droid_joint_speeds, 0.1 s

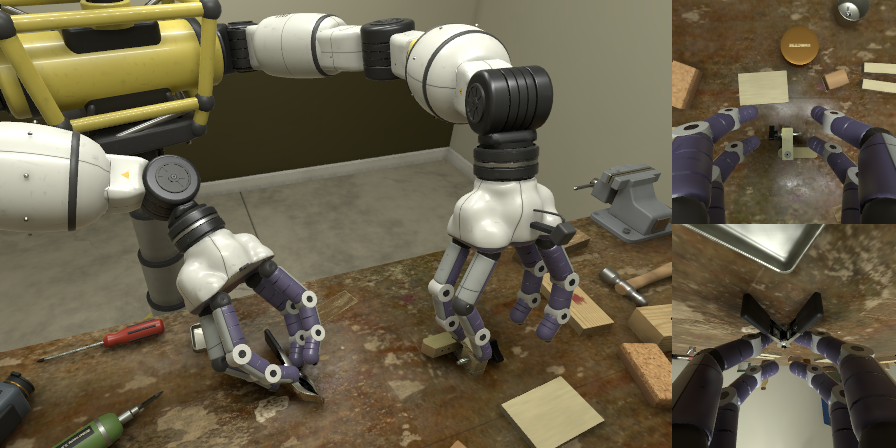R joints 104 22 -110 103 46 -58 -4, 879 -20 949, 74 19 -64, -26 97 0, 29, tips 29 -28 234, 29 27 233, -29 22 232, -29 -22 232. L joints 101 17 -95 45 -86 76 -78, 1053 254 1021, 33 -9 -94, -28 -96 0, 87, tips 29 57 235, 29 -56 234, -29 -56 235, -29 56 235. Torso joints 578. Camera 1258 -235 1534, -64 50 -58, 59 81 4

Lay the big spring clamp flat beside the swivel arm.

[-0.01, 0.01, 0.00, -0.01, 0.00, 0.02, 0.00, 0.94, 0.000, 0.027, -0.013, 0.000, -0.032, -0.019, 0.000, -0.034, -0.017, 0.000, 0.035, -0.017, 0.08, 0.10, 0.02, 0.13, 0.01, 0.08, 0.03, 0.56, 0.000, 0.000, 0.000, 0.000, 0.000, 0.000, 0.000, 0.000, 0.000, 0.000, 0.000, 0.000, -0.001]
